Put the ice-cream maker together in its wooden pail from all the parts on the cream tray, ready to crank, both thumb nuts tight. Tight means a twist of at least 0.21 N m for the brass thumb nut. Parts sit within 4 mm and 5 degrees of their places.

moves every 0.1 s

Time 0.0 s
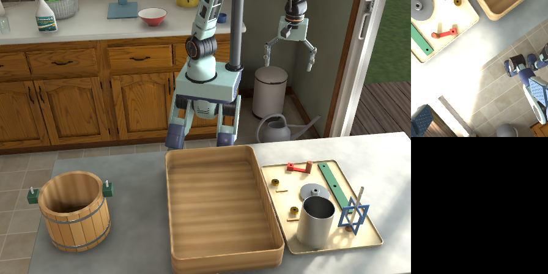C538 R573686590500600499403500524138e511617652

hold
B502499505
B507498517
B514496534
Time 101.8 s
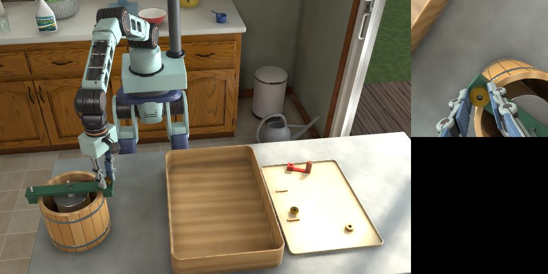C538 R421723481499600500443499418027e424633566

R500500501500554500500
R500500501499554500500
R500500501499554500500
R501500501500554500500
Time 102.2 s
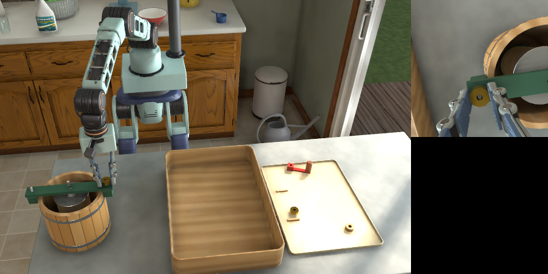C538 R421723480500600499401499487027e428633566

R501500501500555500500
R501500501500555500500
R501500501500555500500
R501500501500554500500
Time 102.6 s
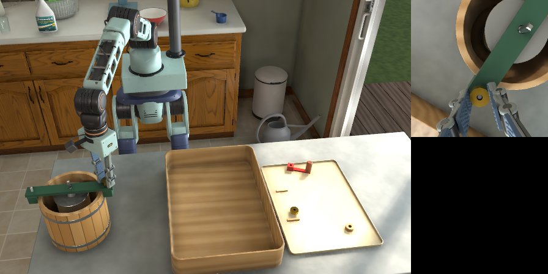C538 R421723481499600499424500565027e433633566

R502500501500555500500
R502499501500555500500
R502499501500555500500
R502499501500554500500
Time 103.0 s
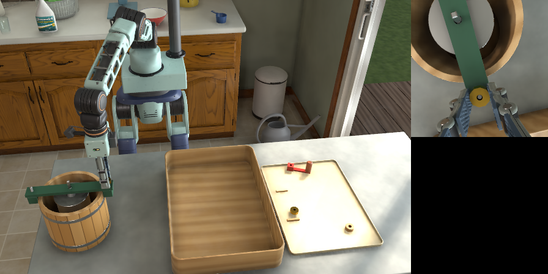C538 R420723481499600500497500600027e437634565

R502499500500554500500
R502499500500555500500
R502499500499556500500
R502499500499555500500
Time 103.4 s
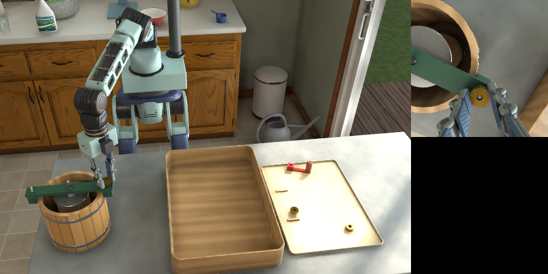C538 R420723481499600500573501569027e441635565

R502499500500555500500
R502499499500551500500
R502499499499531500500
hold
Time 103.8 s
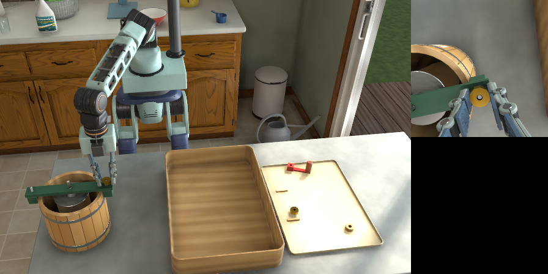C538 R421723481499600500599501516027e444637564

hold
hold
R501499499500500500510
hold
hold
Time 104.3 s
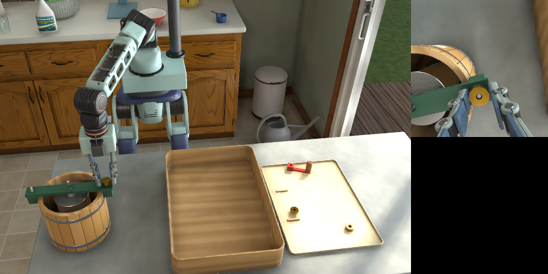C538 R421723481500600500599500515035e444637564

hold
R500500500500487500500
R500500500500465500500
R500500500500450500500
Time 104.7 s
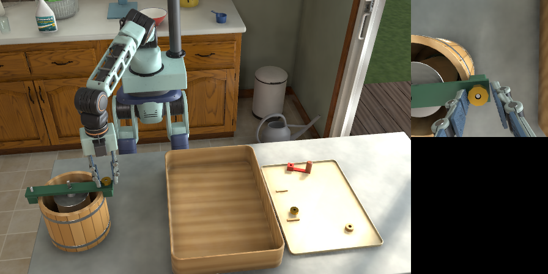C538 R421723481499600500595500530037e443636565

R500500500500445500500
R499500500500446500500
R500500501500446500500
R500500501500445500500
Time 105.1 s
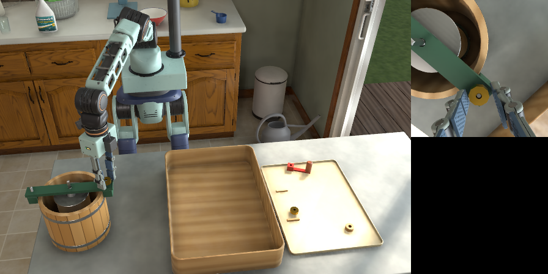C538 R421723481499600500542501591037e439634565

R500500500500445500500
R499500499500445500500
R500500500501445500500
R500500500501445500500
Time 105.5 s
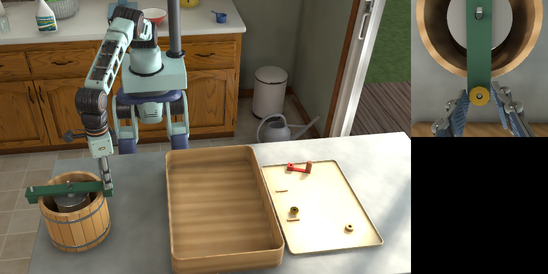C538 R421723481499600500452500588037e435633566

R500500500500445500500
R500500500500445500500
R500500501500446500500
R500500500500446500500
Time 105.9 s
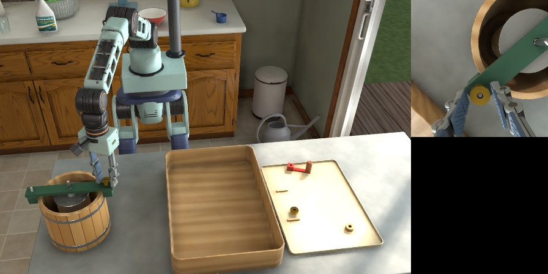C538 R421723481499600499403499523037e431632566

R499500500501445500500
R500500500501444500500
R500500500500445500500
R500500500500445500500
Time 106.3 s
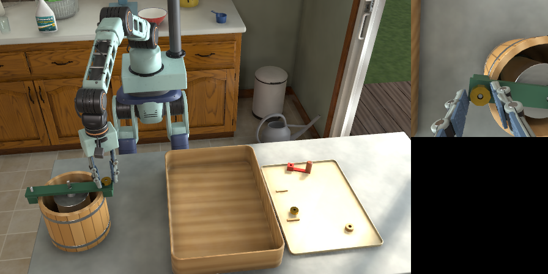C538 R421723481499600500418499442037e426633567

R500499500500446500500
R500500500501446500500
R500500500501446500500
R500501500500446500500
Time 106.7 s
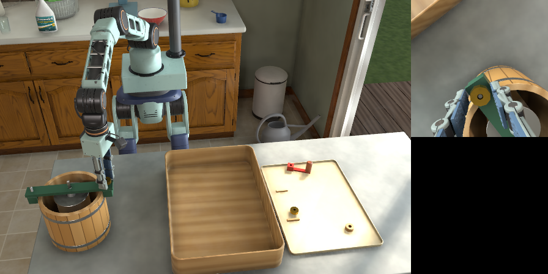C538 R421722481499600500488500401037e422634567

R500501500500446500500
R500500500500457500500
R500500500500480500500
R500500500500495500500
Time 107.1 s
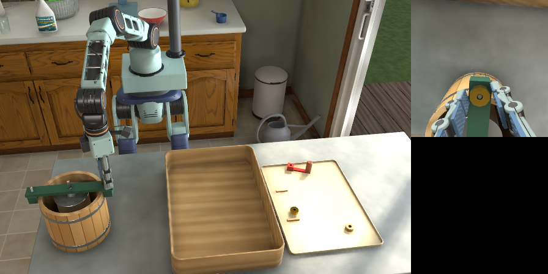C538 R421723481499600500545500411037e419634567

hold
hold
R500500500500500500482
hold
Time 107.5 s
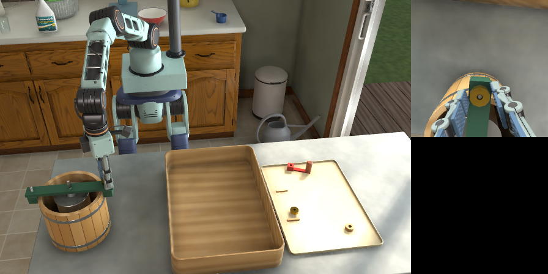C538 R421723481499600500546500411034e419634567

hold
hold
hold
hold
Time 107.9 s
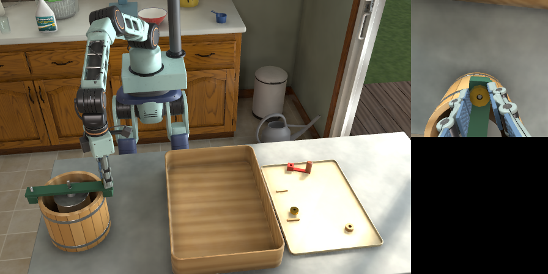C538 R421723481499600499546500411027e419634567

R500500500500513500500
R500500500500535500500
R500500500500550500500
R500500500500555500500
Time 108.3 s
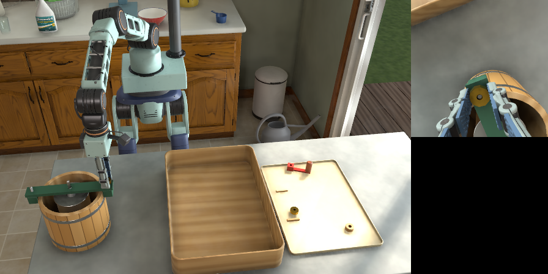C538 R421723481499600500492500400027e421634567

R500500501500555500500
R500500501499555500500
R500500501499554500500
R500500501500556500500
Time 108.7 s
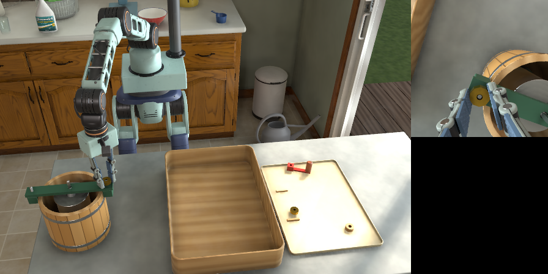C538 R421723481500600500421499439027e425633566

R500500501500556500500
R501500501500555501500
R501500501500554500500
R501500501500555500500
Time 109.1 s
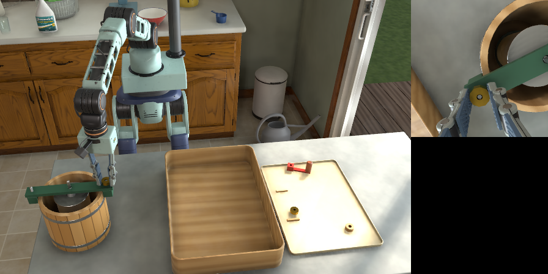C538 R421723481499600500402500518027e430633566

R501500501500555500500
R501499501500555500500
R501499501500555500500
R502499501500554500500
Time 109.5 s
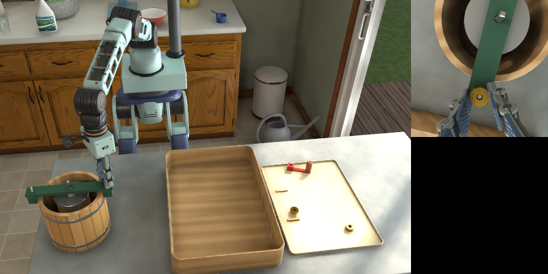C538 R420723481499600500448500586027e434633566

R502499501500554500500
R502499501500555500500
R502499501500555500500
R502499500500554500500
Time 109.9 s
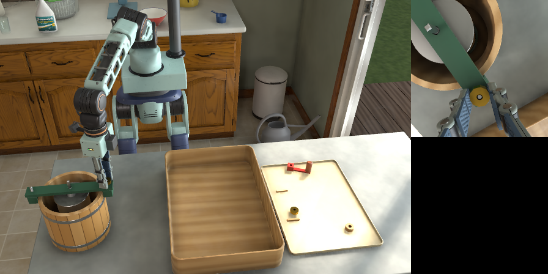C538 R420723481499600500519500598027e438634565

R502499500500554500500
R502499500500554500500
R502499500500555500500
R502499500500555500500
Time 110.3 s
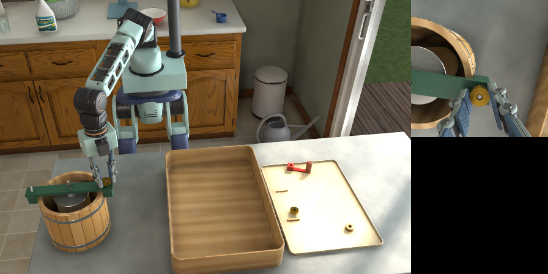C538 R421723481500600500585500553027e442636565

R502499500500543500500
R501499500500520500500
hold
hold
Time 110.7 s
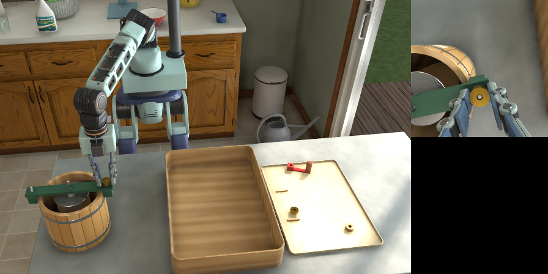C538 R421723481500600500599500516027e444637565

R501499499500500501510
hold
R501500500500500500500
hold
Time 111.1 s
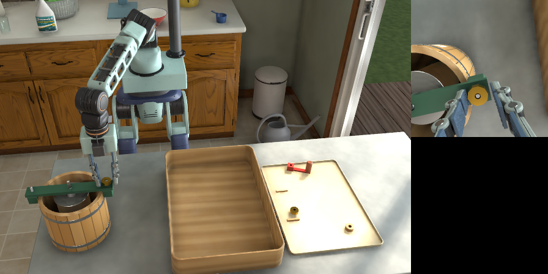C538 R421723481499600500599501516038e444637564

R499500501500496500500
R500500500500476500500
R500500500500456500500
R499500500500447500500
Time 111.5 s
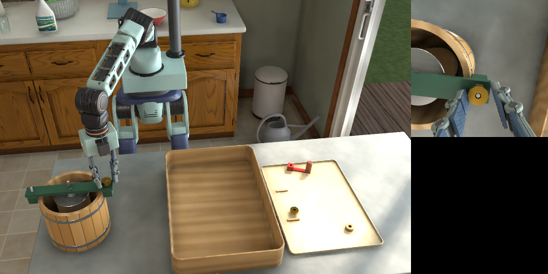C538 R421723481499600500581501558038e442636565

R499500501500446500500
R500500500500446500500
R500500500500445500500
R500499500501445500500
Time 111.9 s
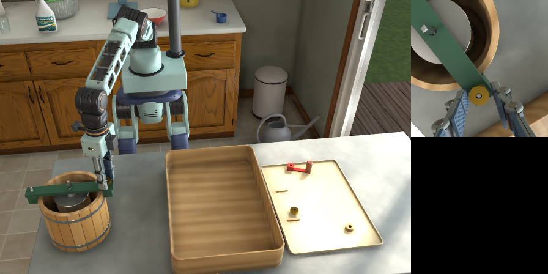C538 R421723481499600499523501597038e438634566

R500500500501445500500
R500500500500445500500
R500500500500445500500
R500500500500445500500
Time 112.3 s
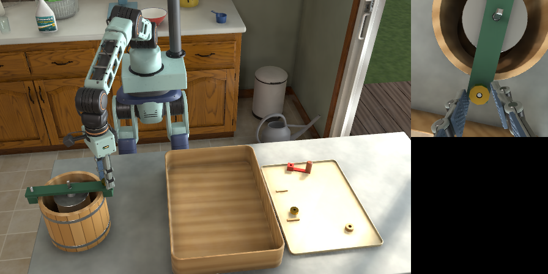C538 R421723481499600499434500575038e434633566

R500500500500446500500
R500500500501445500500
R500500500501445500500
R500500500500446500500
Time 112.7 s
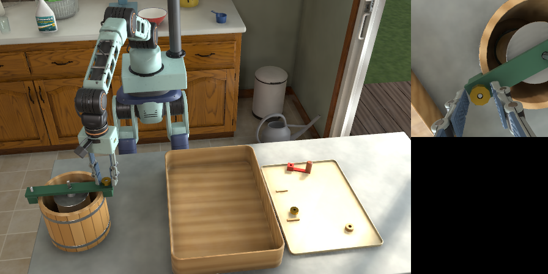C538 R421723481499600500400499502038e430633566

R500500501500445500500
R500500500500445500500
R500500499501445500500
R500500500501446500500
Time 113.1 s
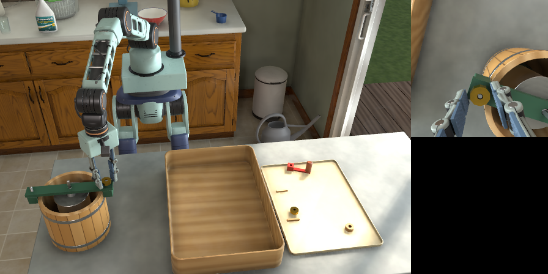C538 R421722481499600500432499426038e425633566

R500500501500446500500
R500500501500446500500
R500500500500445500500
R500501499501445500500
